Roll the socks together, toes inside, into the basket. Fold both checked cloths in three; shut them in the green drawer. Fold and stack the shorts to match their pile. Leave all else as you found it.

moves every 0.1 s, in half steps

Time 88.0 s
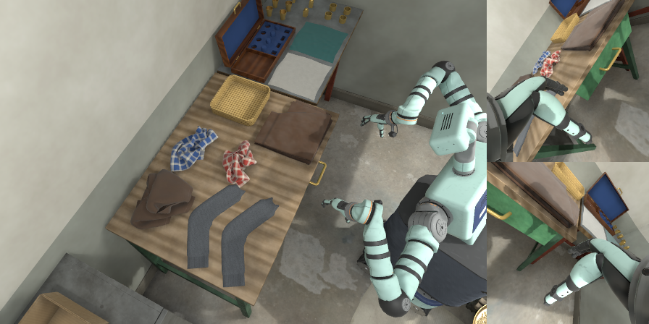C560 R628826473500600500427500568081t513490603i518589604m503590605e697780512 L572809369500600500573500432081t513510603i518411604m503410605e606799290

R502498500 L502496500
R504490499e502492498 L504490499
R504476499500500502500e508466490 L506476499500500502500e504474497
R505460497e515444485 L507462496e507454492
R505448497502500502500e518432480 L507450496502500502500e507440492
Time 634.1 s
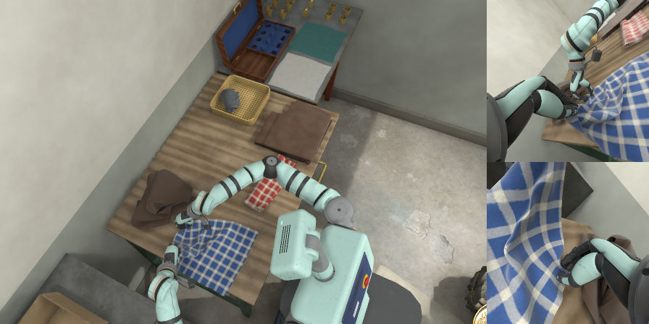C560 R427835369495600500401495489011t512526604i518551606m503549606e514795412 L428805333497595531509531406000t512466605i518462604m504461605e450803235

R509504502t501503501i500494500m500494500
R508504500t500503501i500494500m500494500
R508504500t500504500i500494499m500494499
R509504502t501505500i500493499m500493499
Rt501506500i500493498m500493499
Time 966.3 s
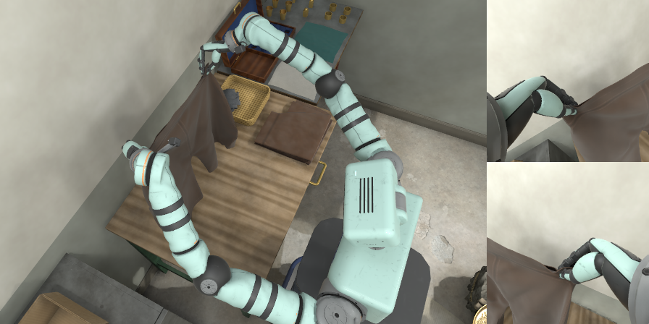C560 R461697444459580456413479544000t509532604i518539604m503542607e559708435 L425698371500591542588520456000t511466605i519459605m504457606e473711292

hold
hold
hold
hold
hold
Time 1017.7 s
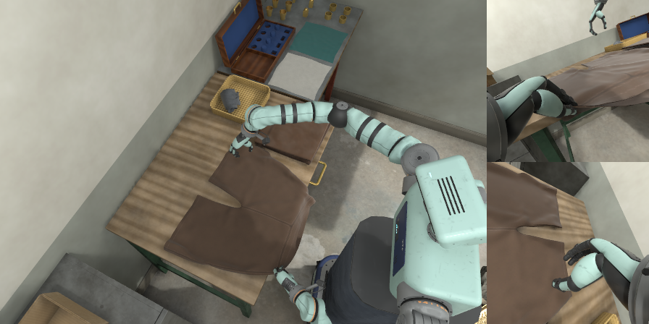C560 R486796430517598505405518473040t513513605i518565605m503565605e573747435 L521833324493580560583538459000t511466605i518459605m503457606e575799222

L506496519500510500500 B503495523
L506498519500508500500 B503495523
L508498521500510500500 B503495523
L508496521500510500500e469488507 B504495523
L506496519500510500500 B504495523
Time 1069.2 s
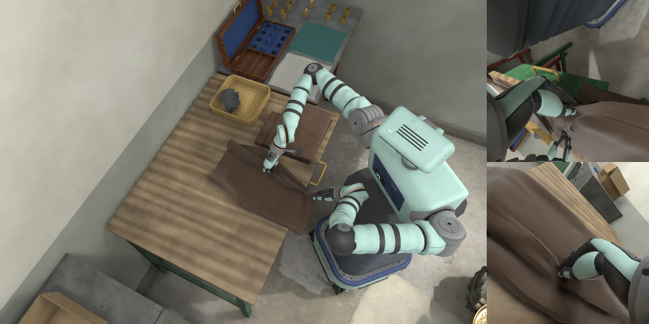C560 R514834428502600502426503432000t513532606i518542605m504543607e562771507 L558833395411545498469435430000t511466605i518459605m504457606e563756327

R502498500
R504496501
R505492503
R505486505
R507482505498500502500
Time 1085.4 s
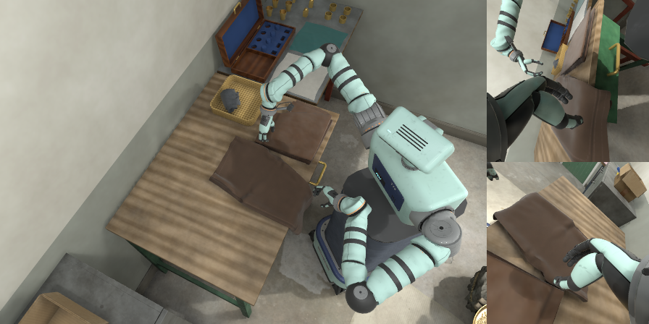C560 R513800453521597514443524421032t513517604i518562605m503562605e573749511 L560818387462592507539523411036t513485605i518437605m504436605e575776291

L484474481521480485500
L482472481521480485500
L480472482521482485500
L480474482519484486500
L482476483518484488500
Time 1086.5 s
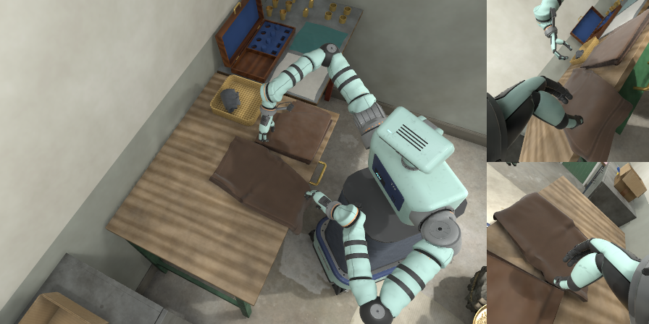C560 R513800453521597514443524421032t513517604i518562605m503562605e573749511 L552809381477594525564534431036t513485605i518437605m504436605e584776279

hold
B499503494
B499509484
R505494497 B499516473
B499522463
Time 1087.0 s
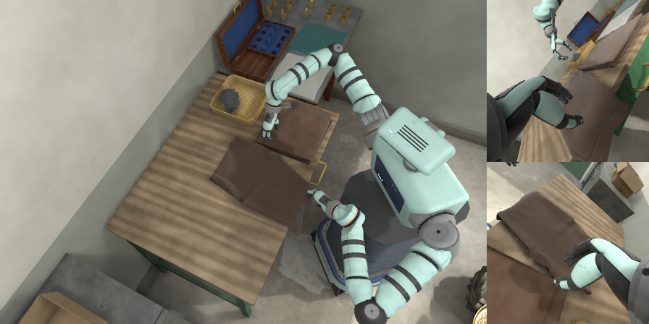C560 R519800456522597513439524425032t513517604i518562605m503562605e580749510 L554809382478594526559534427036t513485605i518437605m504436605e580776279

B498528453
B498533444
B498538437
B498541432
B498543427
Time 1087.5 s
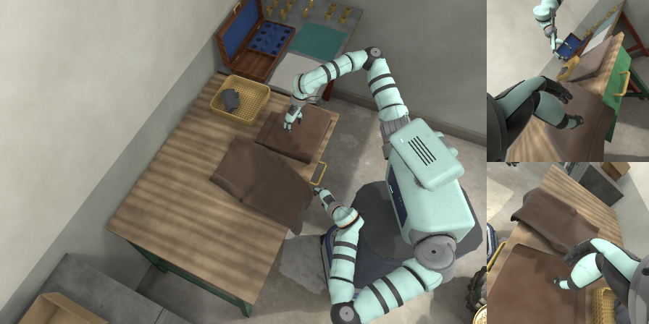C560 R543800464524597507423524441032t513517604i518562605m503562605e614749503 L560809383485594530540534415036t513485605i518437605m504436605e562776277

B499545424
B499546423
B498545424
B498544426
B499541431
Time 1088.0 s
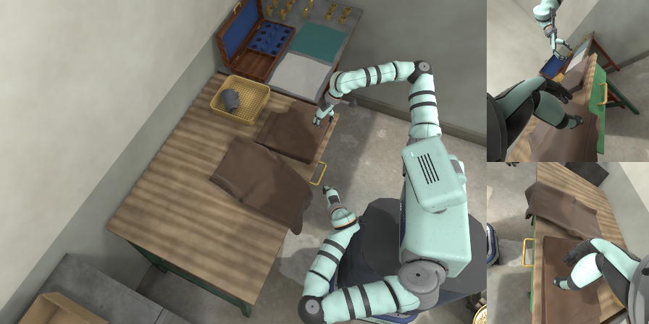C560 R575800465525597500409524466032t513517604i518562605m503562605e654749483 L567809384494594534514534407036t513485605i518437605m504436605e539776281

B499538437
B498533444
B498528452
B498523461
B499517472
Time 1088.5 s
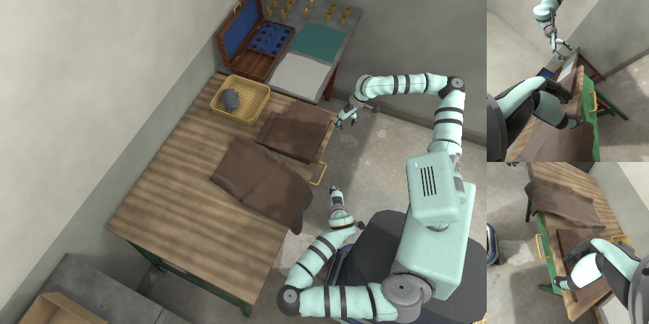C560 R595800461525597496404524484032t513517604i518562605m503562605e677749462 L572809382501594534497534406036t513485605i518437605m504436605e524776288

B499510483
hold
hold
Rt500499500 B500500500
R501498496501500506500t500494500i500506500m500506500 L499498496502500500500t500506500i500494500m500494500
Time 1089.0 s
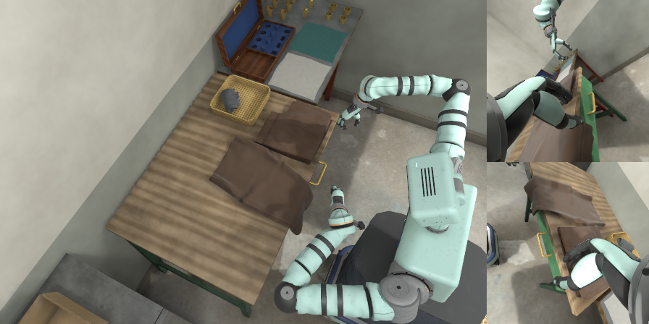C560 R597801461524597495404523486033t513517604i518562605m503562605e680749458 L572809383501594534495534406036t513485605i518436605m504436605e522776290

R499500488502502512500t500488500i500512500m500512500 L496498491506498501500t500511500i500489500m500489500
R499502484503504516500t500484500i500516500m500516500 L491500488509498502500t500516500i500484500m500484500
R499506484506504521500t500482500i500517500m500517500 L491502488511498502500t500518500i500483500m500483500
R496508482507504525500t500483499i500514500m500517500 L491504488512498499500t500516498i500486499m500484499
R496510480505506525500 L487504488512498499500i500491498
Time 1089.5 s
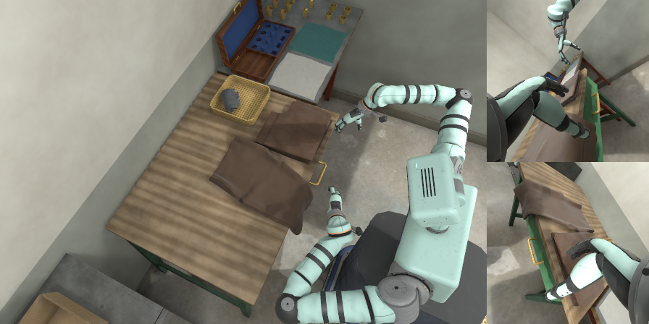C560 R595803458505600499401505490080t513493604i518585605m503586606e688761457 L570810380500590543496543410081t513507604i518414605m504413605e523782283

R496510480505506525500t500494499i500505499 L487504486513498501500i500496499
R496510480506504527500i500503499 L489506486513496501500
R495512478506504527500 L489508486513496501500
R495512478506506527500 L489508486513498501500
R494512481506506527500 L487508484513498501500
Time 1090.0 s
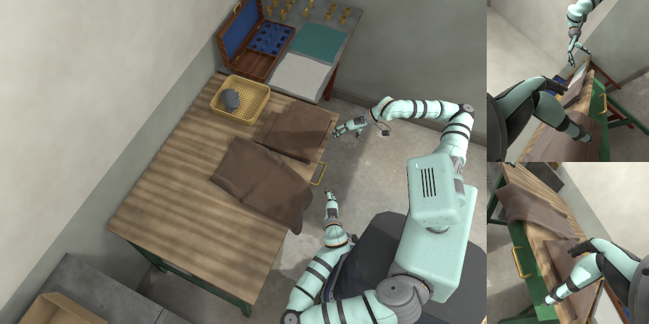C560 R593807453479598505402480495081t513489603i518588605m503590606e696777452 L566813377498585553498553415081t513510603i518411604m504410605e526790273

R494514481508504527500 L487508484515496501500
R495514478508504527500 L487508486515496501500
R495514477505506525500 L489508486513498501500
R495514478505506525500 L488510484513498501500
R494516479506506527500 L488512484513496501500
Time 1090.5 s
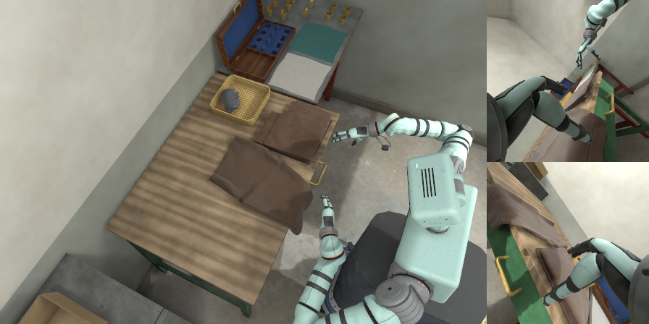C560 R590811448456589512410456498081t513489603i518588605m503590606e701797442 L562815374495578563499563422081t513510603i518411604m504410605e532797262

R493516477506504527500 L488510484513496501500
R493514477508504527500 L488510484513498501500
R495516478508506527500 L489512486513498501500
R495518478506506527500 L489512486515496501500
R493518477505504525500 L490512484515496501500
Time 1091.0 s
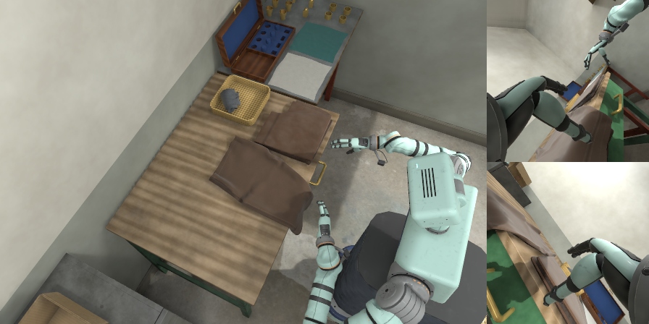C560 R587816442435573520425434499081t513489603i518588605m503590606e703816423 L559819370492569572501572431081t513510603i518411604m504410605e541806253

R493518477505504525500 L490514484513498501500
R494518479506506527500 L491514486513496501500
R494520479506506527500 L491512486513496501500
R494520479508504527500 L490514484513498501500
R492518479505504525500 L490514484515498501500
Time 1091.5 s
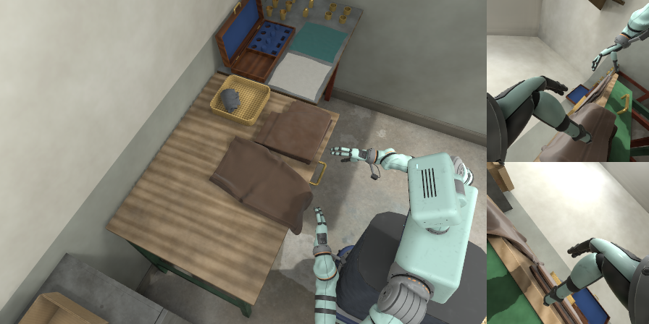C560 R585822437420553527444417497081t513489603i518588605m503590605e703823409 L556823366490560579501580440081t513510603i518411604m504410605e554815245

R492520479501496522500 L489514486515498501500
R494520479498488519500 L490514484515498501500
R494520481495482515500 L491516486516498501500
R492518481493478516500 L490518484518500500500
R492518481493476514500 L490518484518500500500e580542510
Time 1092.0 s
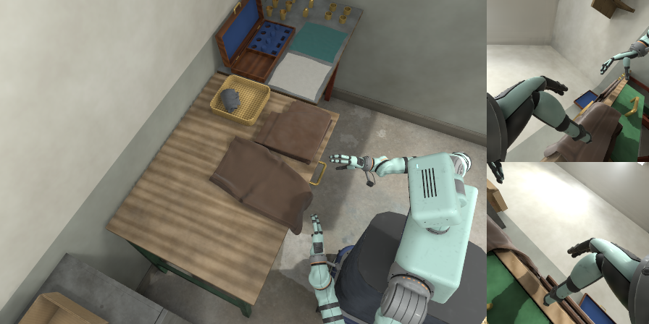C560 R582827431409539513460409494081t513489603i518588605m503590605e703816423 L553828362489547588501588453081t513510603i518411604m504410605e573826243

R492520479493476514500 L488518482518500500500e575538517
R492522479493476514500 L488520482516500501500e565530519
R492522479495476513500 L490522482516500501500e554524521
R492520479495476513500 L490522482518500500500e543520522
R491520477492476512500 L490522482518500500500
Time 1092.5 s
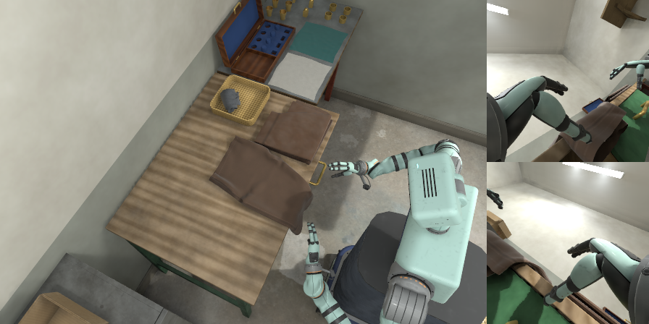C560 R579833425404528492473404493081t513489603i518588605m503590605e693813436 L550833358489533594500594467081t513510603i518411604m504410605e590834248

R491524477492474512500 L490522482518500500500
R493524477493474514500 L490522482518500498500
R493522475493476514500 L490524482516500499500
R491524475494476511500 L490524482516500501500
R489524476494476511500 L490524482516500501500
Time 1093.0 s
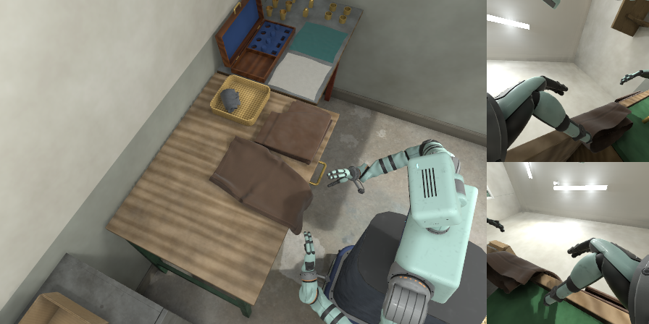C560 R577841417407513465488401495081t513489603i518588605m503590605e681818439 L546840352489515598500599485081t513510603i518411604m504410605e595837254

R489524476493478514500 L490526482516500501500
R491522477495478513500 L490524484516500501500
R492520479496480511500 L491522486515500501500
R492516483495484507500 L493518487512500499500
R495510487497488505500 L496510491508502500500
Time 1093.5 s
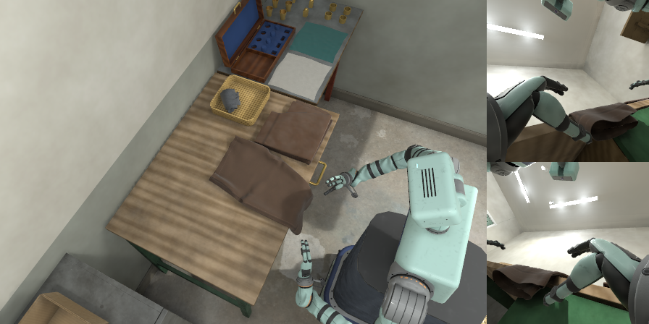C560 R575846411414501449499400500081t513489603i518588605m503590605e668825437 L544846348490501599500600499081t513510603i518411604m504410605e593839259

R498504492498494502500 L499504494
L502500498500500500500
R502498498
hold
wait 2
L500498500
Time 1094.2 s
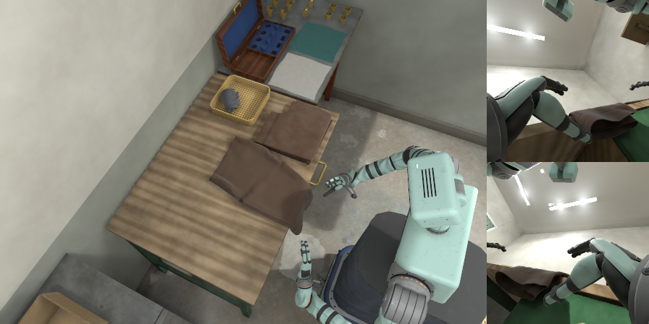C560 R574847411415500447500400500081t513489603i518588605m503590605e666826437 L544847348490500600500600500081t513510603i518411604m504410605e592839260

R500498502
R500498502500500502500
hold
L502498500
hold
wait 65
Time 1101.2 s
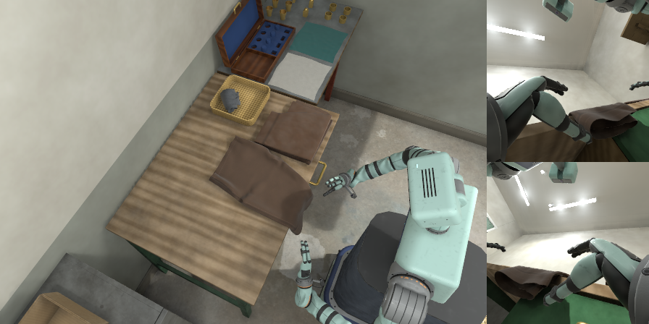C560 R574847411415499447501400500081t513489603i518588605m503590605e666826437 L544847348490500600500600500081t513510603i518411604m504410605e592839260

R498500492500502502500 L500500502503498504500
R495504487503504505500 L501504506504498507500
R492506481504506511500 L502506512506498509500
R487508476505508513500 L503508516506498511500
R484510475507508515500 L504510518507496515500
